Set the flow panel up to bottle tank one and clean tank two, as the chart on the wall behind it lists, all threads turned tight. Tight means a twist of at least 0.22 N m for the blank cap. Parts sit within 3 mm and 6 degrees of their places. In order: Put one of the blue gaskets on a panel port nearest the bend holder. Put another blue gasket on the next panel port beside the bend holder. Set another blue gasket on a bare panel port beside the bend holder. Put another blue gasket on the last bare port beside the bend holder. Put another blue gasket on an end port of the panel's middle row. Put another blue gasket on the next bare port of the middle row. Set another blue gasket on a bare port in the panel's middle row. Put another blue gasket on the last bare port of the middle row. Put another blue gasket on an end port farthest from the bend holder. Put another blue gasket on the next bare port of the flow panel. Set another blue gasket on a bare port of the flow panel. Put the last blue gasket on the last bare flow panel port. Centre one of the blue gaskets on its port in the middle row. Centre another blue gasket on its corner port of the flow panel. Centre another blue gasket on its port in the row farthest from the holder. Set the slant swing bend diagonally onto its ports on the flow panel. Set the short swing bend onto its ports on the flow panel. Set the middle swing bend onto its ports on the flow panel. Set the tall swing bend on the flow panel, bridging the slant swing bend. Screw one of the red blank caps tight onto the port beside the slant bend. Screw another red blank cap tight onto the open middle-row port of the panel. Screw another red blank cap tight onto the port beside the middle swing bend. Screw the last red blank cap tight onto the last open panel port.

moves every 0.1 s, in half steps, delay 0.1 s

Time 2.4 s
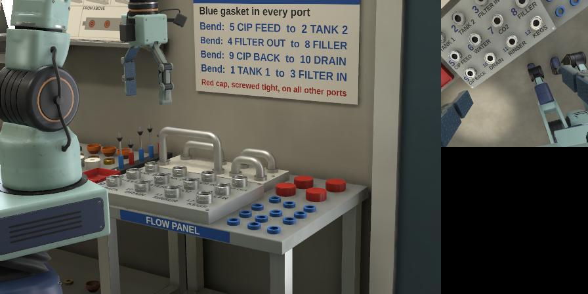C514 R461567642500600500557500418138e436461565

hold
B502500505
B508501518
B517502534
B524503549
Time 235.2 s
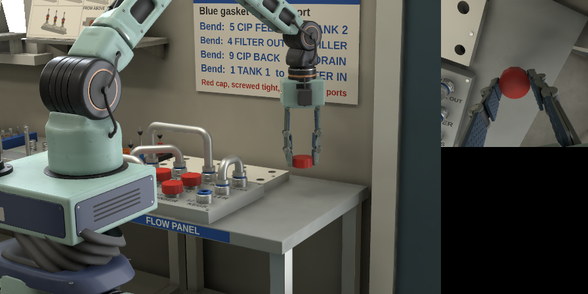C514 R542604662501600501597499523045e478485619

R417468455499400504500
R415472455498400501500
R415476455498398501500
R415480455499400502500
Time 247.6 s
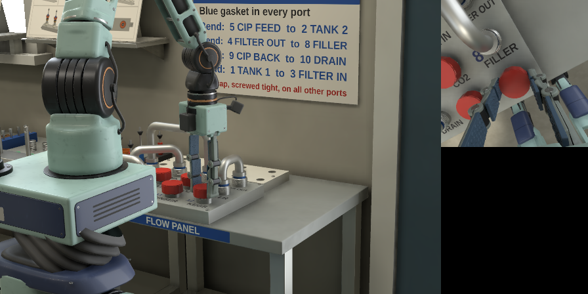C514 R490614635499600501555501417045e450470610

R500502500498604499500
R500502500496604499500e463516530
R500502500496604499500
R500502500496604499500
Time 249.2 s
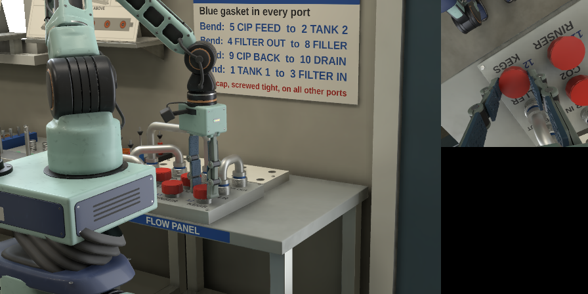C514 R490614636500600500438500579045e423487632

hold
R499502502500498500510
hold
R498500499
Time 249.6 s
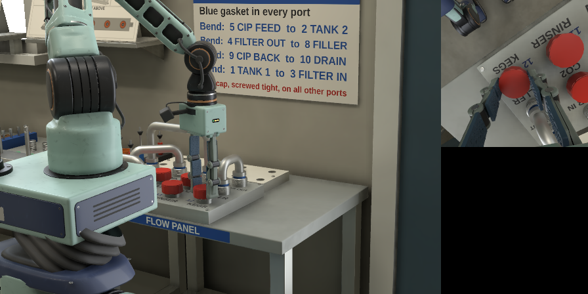C514 R490614636500600500439500579052e423488632

hold
R501500498500492500500
R501500498500456500500
R500500500500418500500
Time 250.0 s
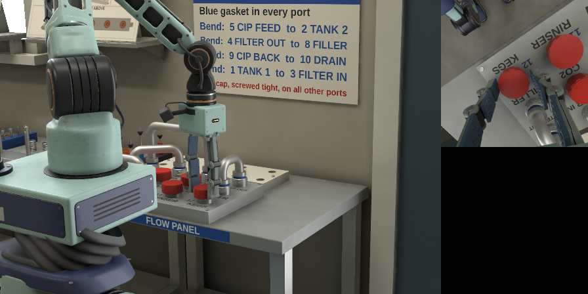C514 R490614636500600500434500575055e424486631

R500500500500400500500
R500498500500396500500
R500498500501396502500e532474473
R500500500501398502500
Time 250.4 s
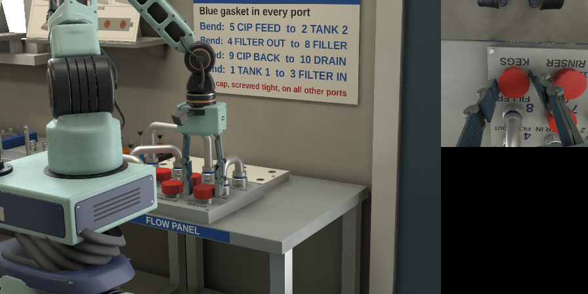C514 R490614636500600500402500519055e429481626

R502500501500398500500
R502500499500398500500
R501500498500396500500
R500500500502398501500
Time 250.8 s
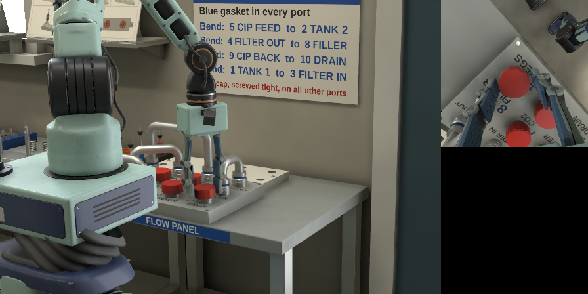C514 R490614635500600500417500444055e437476621

R500500500501400502500
R500500500499396502500
R502500501500398500500
R500500500500398500500e524490481
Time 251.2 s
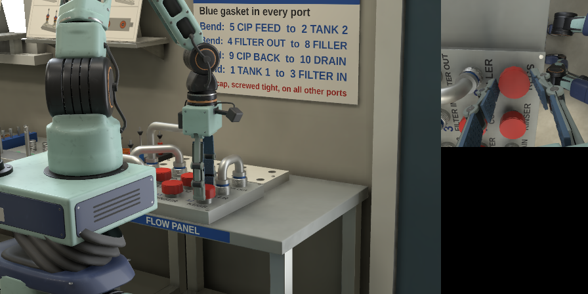C514 R490614635500600500491500400055e446471614

R500498500502398501500
R500500500501396502500
R501500498500396500500
R500500500500398500500
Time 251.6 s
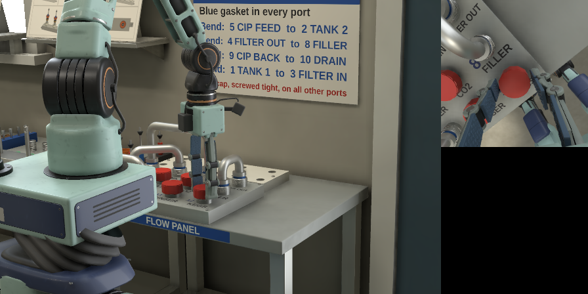C514 R490614635500600500564500423055e452470609

R498500499500398500500
R502498501500398500500e518496486
R500498500499396502500
R500500500499398502500
